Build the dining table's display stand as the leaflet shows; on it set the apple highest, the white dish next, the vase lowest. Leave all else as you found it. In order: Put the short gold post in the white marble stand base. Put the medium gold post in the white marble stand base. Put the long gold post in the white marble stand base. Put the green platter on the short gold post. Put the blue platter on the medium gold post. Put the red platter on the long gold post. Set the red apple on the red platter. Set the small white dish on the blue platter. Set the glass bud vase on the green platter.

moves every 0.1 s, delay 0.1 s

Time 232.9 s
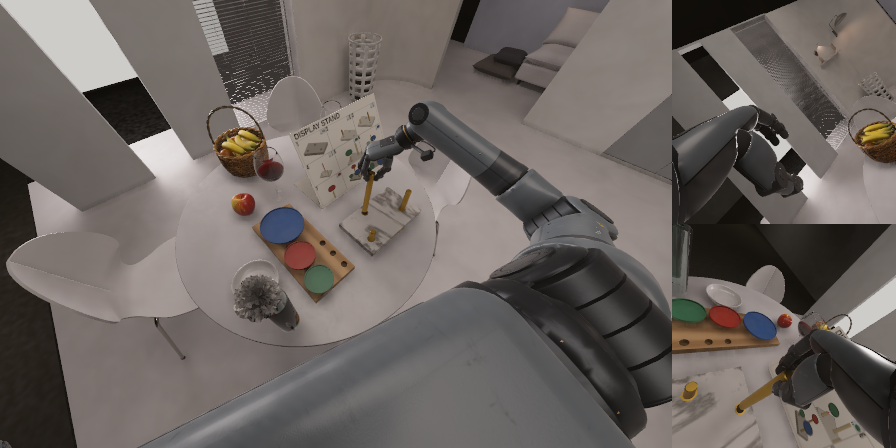C556 R531626379492600500401492511010t518534623i525561625m506561624r487556621e600583302 L360555324483579558514561422060t517491624i527415625m506415625r484415621e391598221 E476555

R502505499
R502506500
R500506501
R499507501
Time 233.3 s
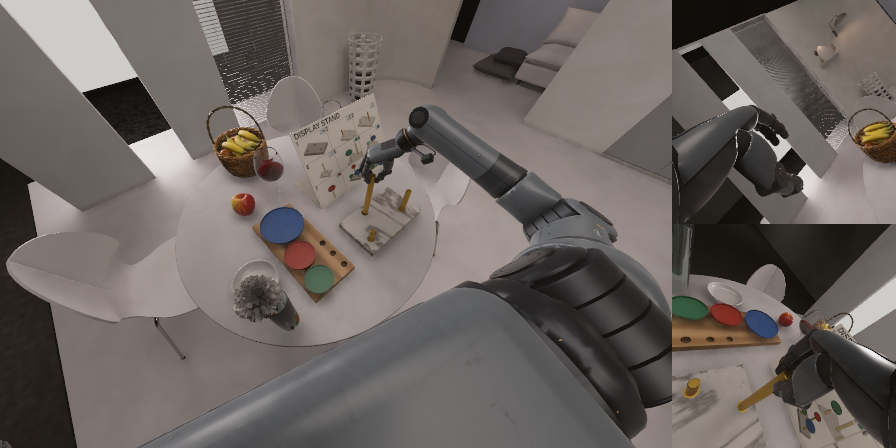C556 R532629379492600500401492511010t518534623i525561625m506561624r487556621e600584301 L360555324483579558514561422060t517491624i527415625m506415625r484415621e391598221 E476555

R498506501
R499505501
R500504501
R500503500
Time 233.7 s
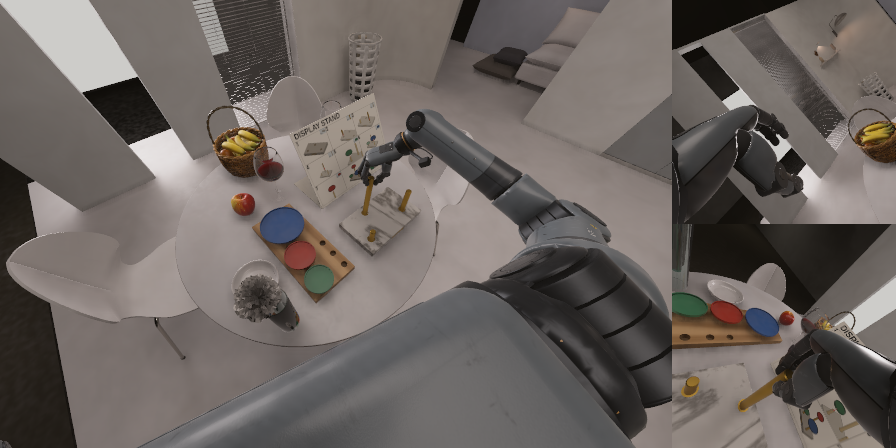C556 R531632380492600500401492511010t518534623i525561625m506561624r487556621e599585302 L360555324483579558514560422060t517491624i527415625m506415625r484415621e391598221 E476555

R500502500
R500501499t503526489
hold
hold
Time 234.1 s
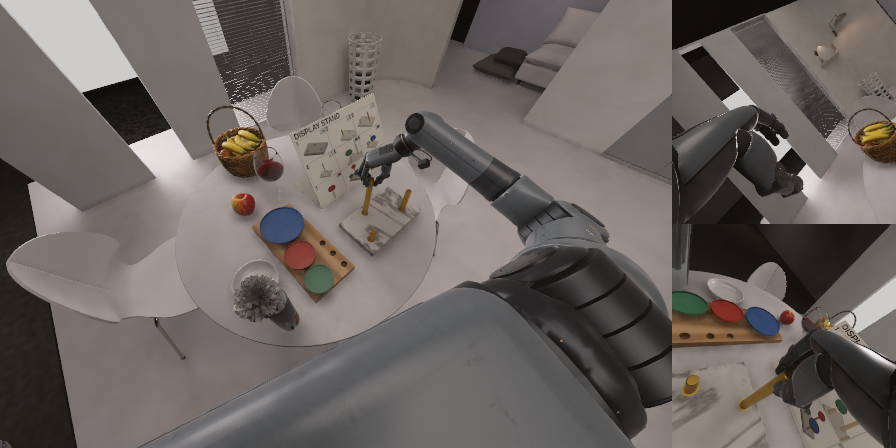C556 R531633380492600500401492511010t517534623i525561625m506561624r487556621e599585301 L360555324483579558514560422060t517491624i527415625m506415625r484415621e391598221 E476555

R500499500
hold
hold
R500501500
R500503500
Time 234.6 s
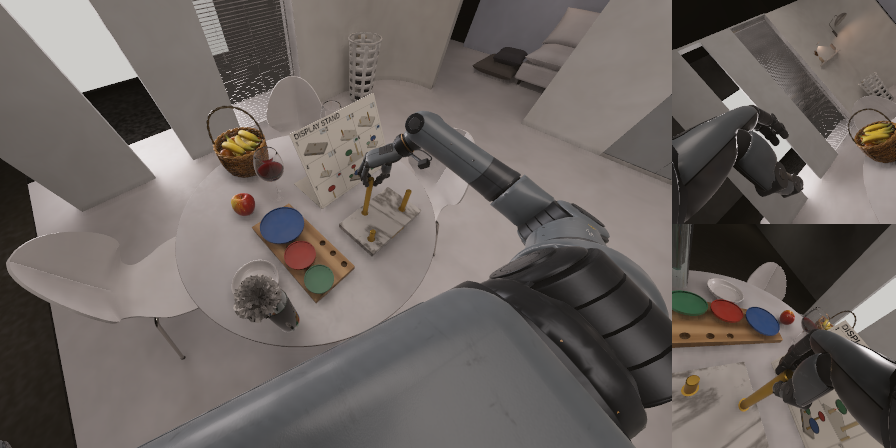C556 R531633380492600500401492511010t517534623i525560625m506561624r487556621e599585301 L360555324483579558514561422060t517491624i527415625m506415625r484415621e391598221 E476555

R500505500
R500507500
R500508499
R500506499
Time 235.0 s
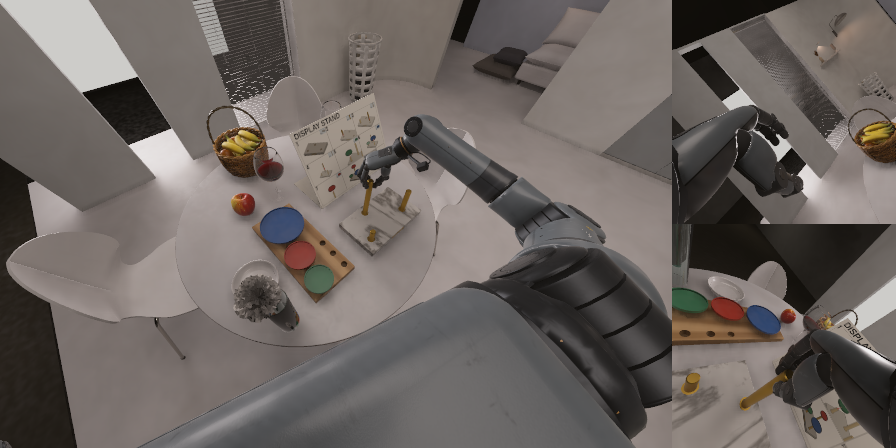C556 R531636380492600500401492511010t517535623i525560625m506561624r487556621e598586301 L360555324483579558514561422060t517491624i527415625m506415625r484415621e391598221 E476555

R501505500
R501505500t502520493i499486495m500492497
Rt501507498i500495499m500497499
R501504500t500499500i500501500m500501500r500501500
